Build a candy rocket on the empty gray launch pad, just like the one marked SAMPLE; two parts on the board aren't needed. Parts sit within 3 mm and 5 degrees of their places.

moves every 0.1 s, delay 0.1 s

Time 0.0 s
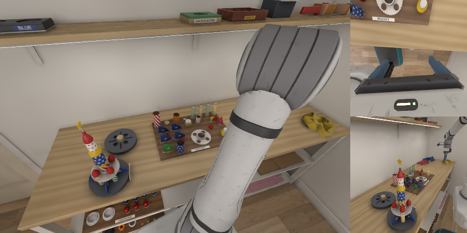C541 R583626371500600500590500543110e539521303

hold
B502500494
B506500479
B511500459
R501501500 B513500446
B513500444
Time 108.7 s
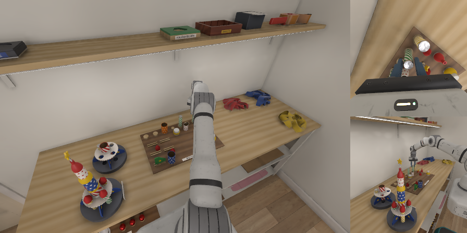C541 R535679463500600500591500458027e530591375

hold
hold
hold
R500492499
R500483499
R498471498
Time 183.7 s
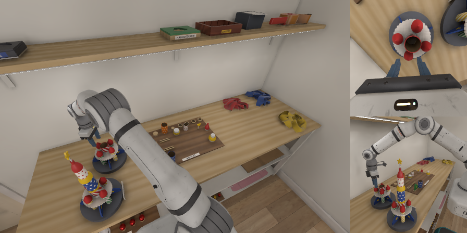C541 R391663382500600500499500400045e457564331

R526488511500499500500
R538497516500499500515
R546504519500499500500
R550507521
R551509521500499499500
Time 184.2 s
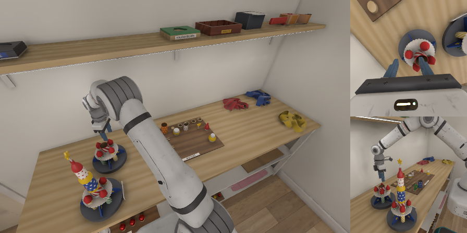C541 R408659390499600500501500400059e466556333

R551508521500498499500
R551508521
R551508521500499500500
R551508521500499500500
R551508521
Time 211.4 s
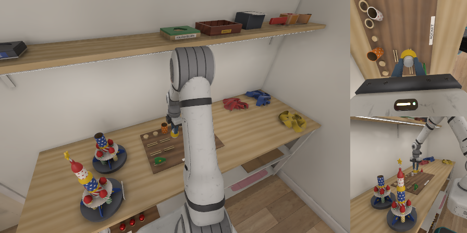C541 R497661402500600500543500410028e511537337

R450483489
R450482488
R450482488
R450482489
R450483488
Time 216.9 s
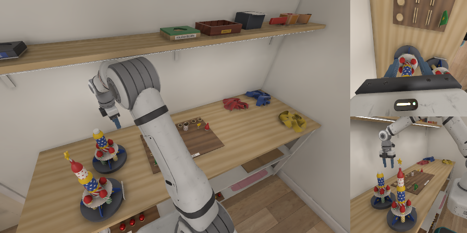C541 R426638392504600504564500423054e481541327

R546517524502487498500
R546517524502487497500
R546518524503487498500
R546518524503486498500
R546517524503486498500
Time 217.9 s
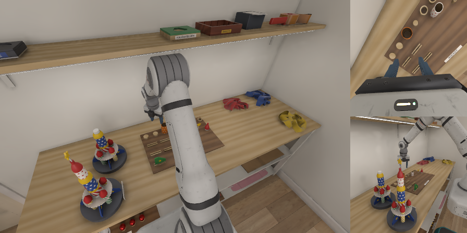C541 R475657419506599515593500463054e499543341

R545518525503487499500
R545517525503487499500
R545517524503487499500
R545518524503486499500
R544518524504487499500
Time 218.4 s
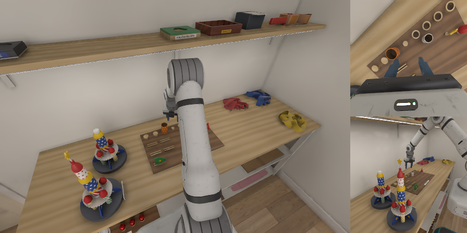C541 R499667433502598521599500487054e511549351

R542520522503488500500
R535522518502490500500
R524525512502492500500
R512522506
R505515503
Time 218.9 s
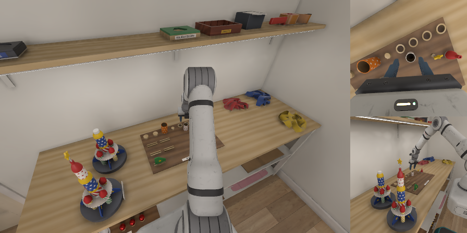C541 R518679443498597525600500508054e522559360

R501509500
hold
hold
hold
hold
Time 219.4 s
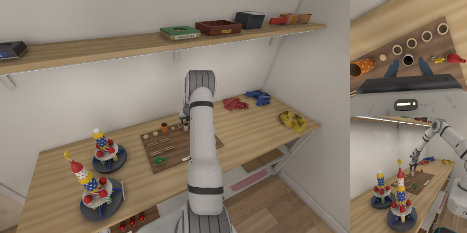C541 R520683444498597526600500509054e523562362

hold
R499507501500499500500
R498516501
R499522501
R499521501
R500517500
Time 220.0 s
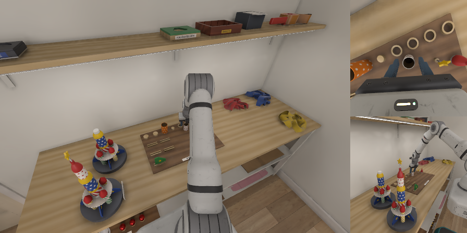C541 R519690445497597525600500510054e523566364

R500511500
R500505500
hold
hold
R500500500500500500474
hold
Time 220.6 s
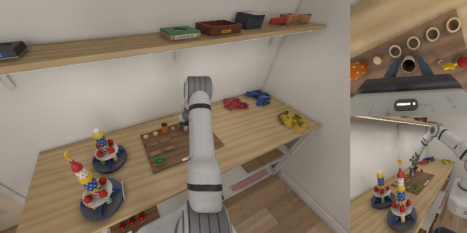C541 R519694445497597526600500509054e523569366

hold
hold
hold
hold
hold
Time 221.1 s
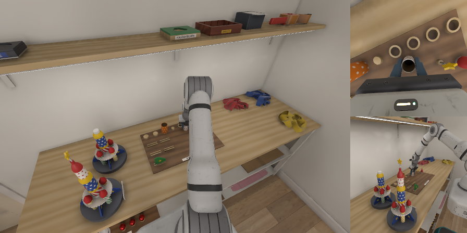C541 R519694445497597526600500509033e522569366

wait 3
R499490499
R496479497
R486471492500499500500
R474469486500498500500
R464470481500497500500
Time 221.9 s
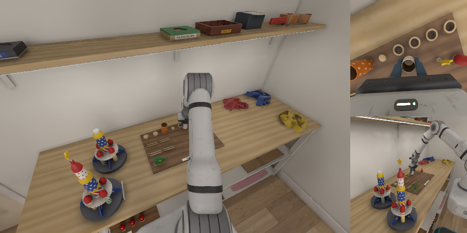C541 R516687443497597526600500510033e521564363

R458472477500496500500
R456474476500496500500
R456475476500496500500
R456476477499497500500
R456476477499497500500
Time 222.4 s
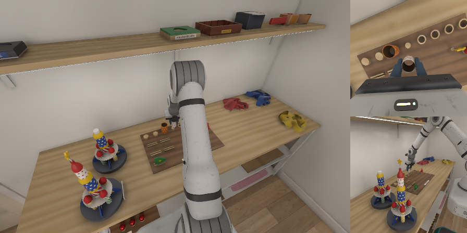C541 R495672431496596526599500516033e510550351

R456475476500496500500
R456475476500496501500
R456475476500496501500
R456476477499496500500
R456476477499496500500
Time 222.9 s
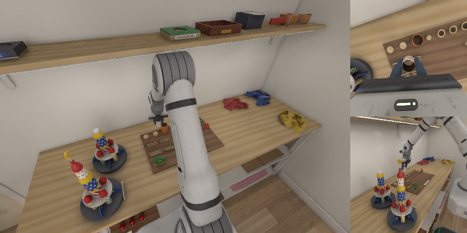C541 R472659418494596526597500523033e501540338

R455475477500497500500
R456475476500497500500
R456476476500496500500
R456476476500496501500
R456476477500496501500
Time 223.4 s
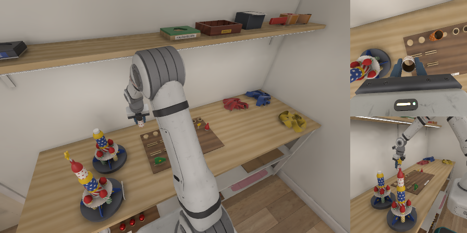C541 R448646405493597525596499529033e493535327

R456475477500496500500
R456475477499496500500
R455475477499497500500
R456476476500497501500
R457476476500496501500
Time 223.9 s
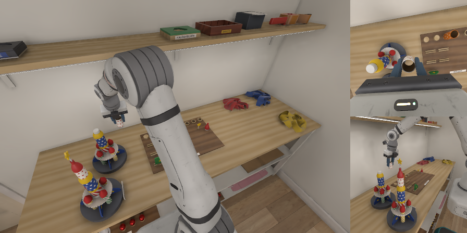C541 R425633392491597524594500535033e487533318

R459477478500496500500
R463482481500497500500
R469489484500498500500
R479501488
R487512493500499500500
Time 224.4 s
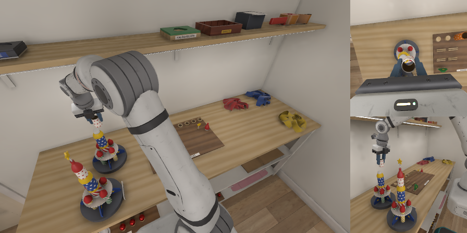C541 R404622380490597524591500541033e480534313

R494515497
R498511499500499501500
R501506500
hold
hold
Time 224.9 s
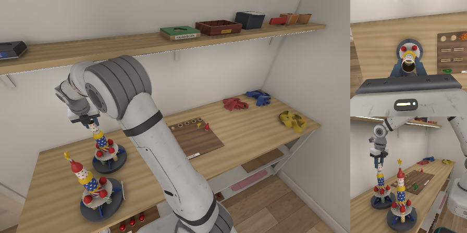C541 R401628378489596524591500542033e477536313

hold
hold
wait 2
R500504501
R499507502499500500500
R499507502
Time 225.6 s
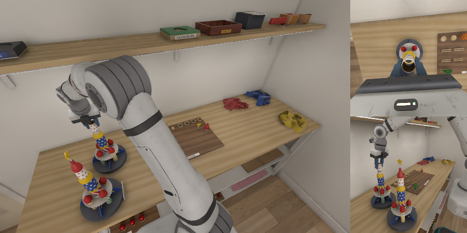C541 R401629378489597524591500542033e477536314

R499504502
R500502501
R500501501
R500502501
R500502500
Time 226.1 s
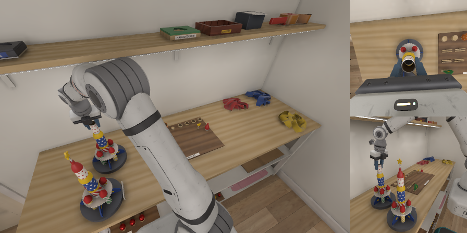C541 R401631379489597523591501542033e476537315

R500502499
R500503499
R500506499
R500509500
R500506500
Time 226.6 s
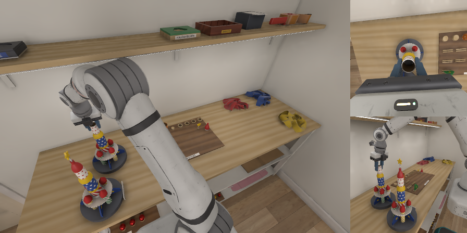C541 R400633379489597523591501542033e475538315

hold
hold
R500501500500500499515
hold
hold
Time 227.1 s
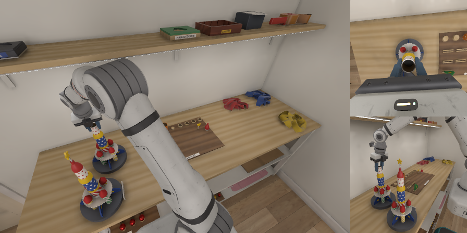C541 R400634379489597523591500542033e475538316

hold
hold
hold
R500498500
R500490500
R500481500
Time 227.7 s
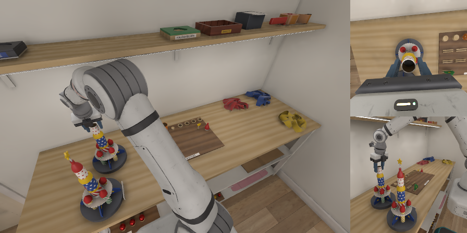C541 R400634379490597523591500542048e474538316

R501473500
R504472501
R512477504
R521486508500500501506
R534498513
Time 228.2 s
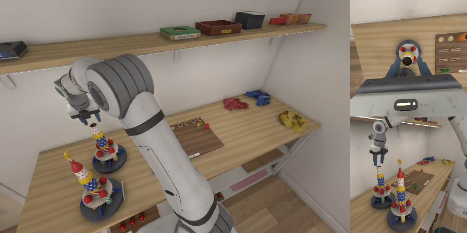C541 R403622380489597523591500542048e479535313

R545508517501500500500
R549514519
R550516519501500500500
R551516520
R551516519501500500500
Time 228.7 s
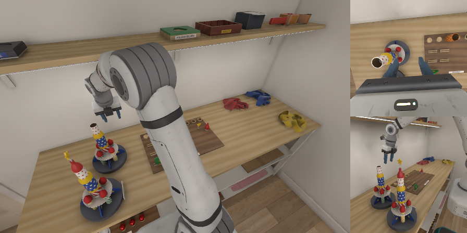C541 R425626389488596524591500542054e490530314

R551516519
R550517519501500500500
R550517519
R550517519
R551517519501500500500
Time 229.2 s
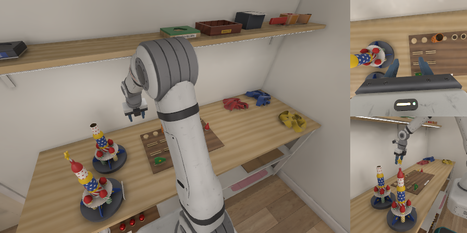C541 R452635400488596525591500542054e500529318

R550517519
R550517519501500500500
R550516520
R551516519501500500500
R551517519
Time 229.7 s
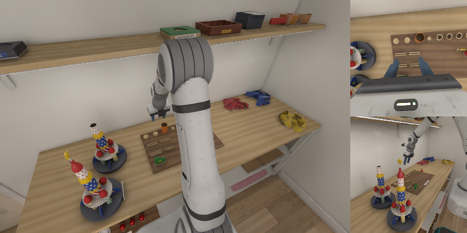C541 R479644411487596527590500543054e509531326

R550517519501500500500
R550517520
R550516519501500500500
R550517519
R550517519501501500500
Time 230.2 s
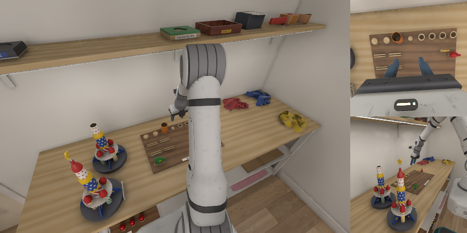C541 R505654422486595528590500543054e519536337

R550517519501500500500
R550516519501500500500
R550516519501500500500
R550517519501500500500
R550517519501500500500
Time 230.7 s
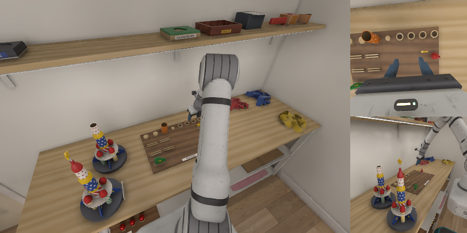C541 R532663433486595529590501543054e533545347

R549518519
R545520517501500500500
R533523513
R521524508501501500500
R510520504
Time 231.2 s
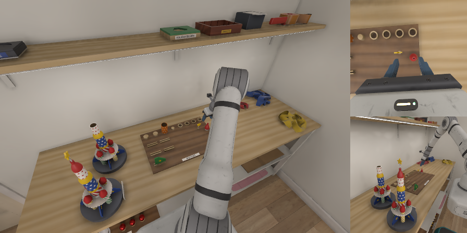C541 R556673443485594530590501543054e546559356

R504514501
R501506500
hold
hold
hold
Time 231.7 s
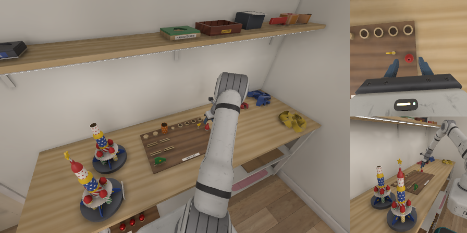C541 R559680444485594531591500542054e548563359

hold
R499507501
R499516502
R499523502
R500525501
R500524500
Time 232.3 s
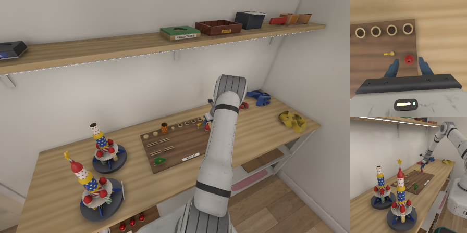C541 R558686445485594530591500542054e548567361

R500523500
R500517500501499500500
R500511500
R500505500500500500500
hold
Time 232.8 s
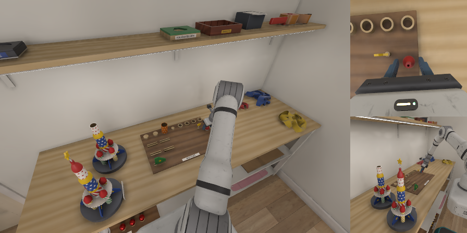C541 R558696445485594531590500543054e550574365

hold
R500499499500500500474
hold
hold
hold
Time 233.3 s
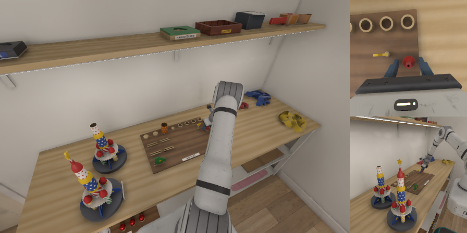C541 R558696445485594531590500543053e550574365

hold
hold
hold
hold
R500490500
R500478500
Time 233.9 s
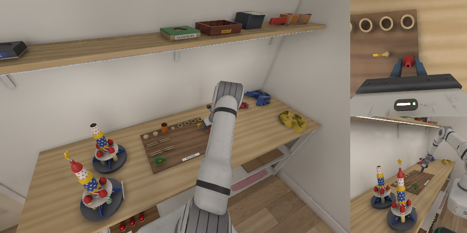C541 R558696445485594531590500543033e550574365

R497465499
R494458497
R486460494
R477466491
R466471487
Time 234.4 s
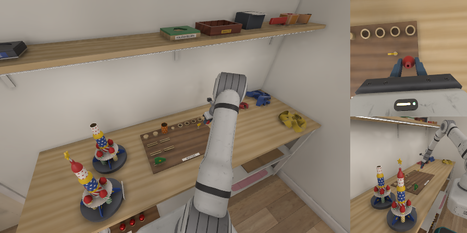C541 R555679444485594531590500543033e546562359

R458474483
R453477480
R451479480
R451480481
R452480481
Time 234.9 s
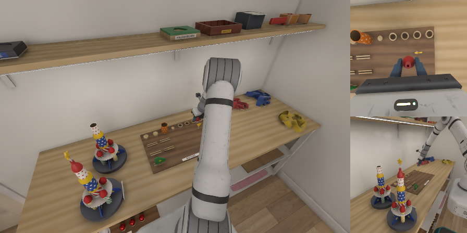C541 R533666434486594531590500543033e533547349

R452480480
R452480480
R452480480
R452480481
R452480481
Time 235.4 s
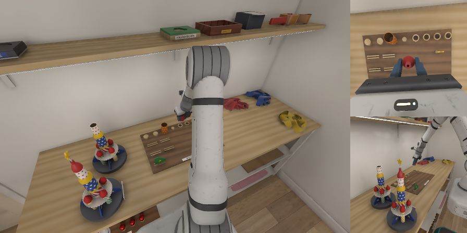C541 R508655423485594531590500543033e521536337

R452479481
R452480480500501500500
R452480480
R452480480
R452480481
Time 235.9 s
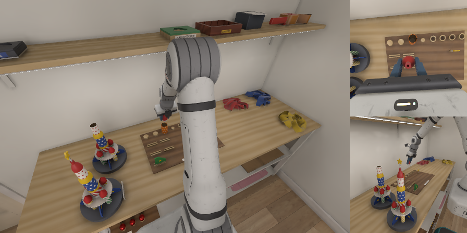C541 R482644412486594531591499542033e510530325

R452480481
R452479481
R452479481
R452480481
R452480480
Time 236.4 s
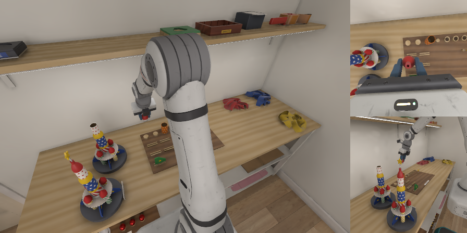C541 R456633401486594531591500542033e503526315

R452480480
R452480481
R452480481
R452480481
R452480480
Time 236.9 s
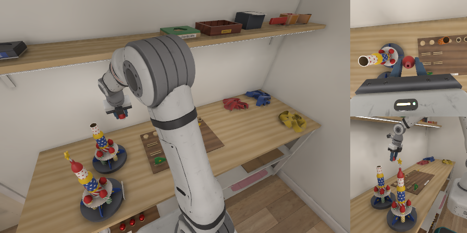C541 R431622390486594531591500542033e495526310

R454481481
R456483483
R462489485
R470496488
R480509492
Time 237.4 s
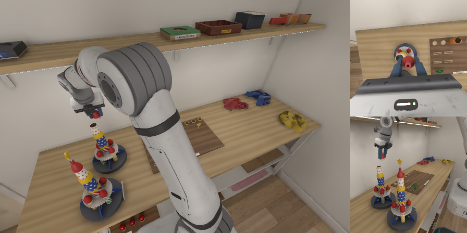C541 R407613380486594531591500542033e486529308

R489518495
R495519498
R499513500
R500506500
hold
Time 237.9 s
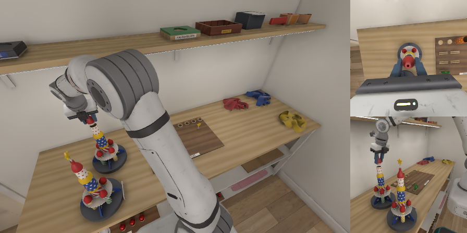C541 R401620377485594531591500542033e481532309

hold
hold
R501500500
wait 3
R499504501
R499509502501500500500
R499509503
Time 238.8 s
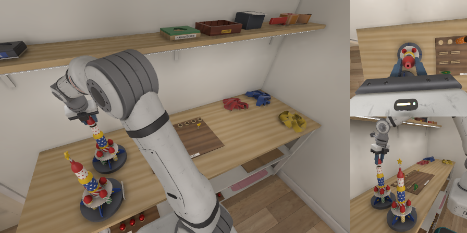C541 R401621377485594531591500542033e481532309

R499504503
R499501502
R499501501
R500502501
R500502500
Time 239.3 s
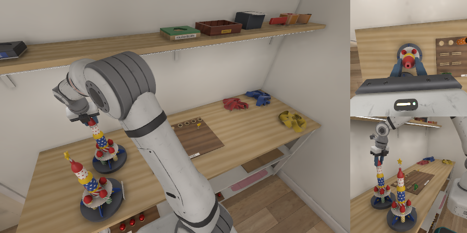C541 R401624379485594532591500542033e479533310

R501502499
R500503499
R500505500
R500507500
R500505500
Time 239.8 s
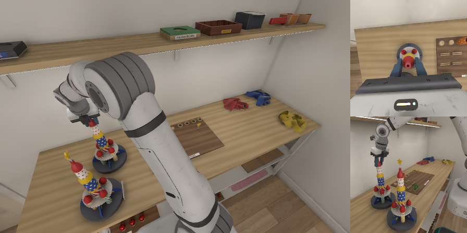C541 R401626379485594532591500542033e479534311

hold
hold
R500502500500500500515
hold
hold
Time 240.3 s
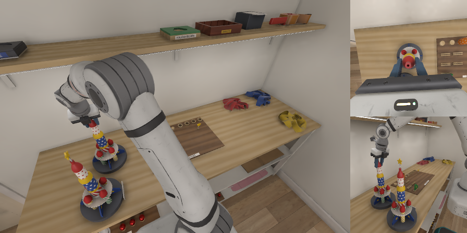C541 R401627379485594532591500542039e479534311

hold
R501498499
R501491499
R500482500
R500475500
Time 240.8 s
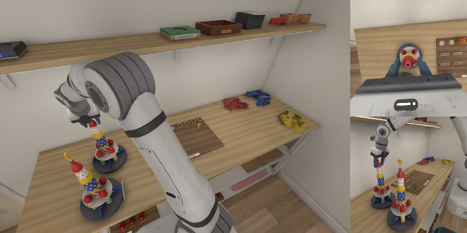C541 R401625378485594532591500542048e479533311

R500472500
R501470500
R503471502
R510478505
R518487508
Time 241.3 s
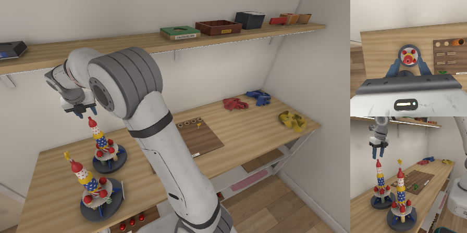C541 R402610379485594532591500542048e483531308

R529501513
R538511517
R544518519
R546519520
R546520520
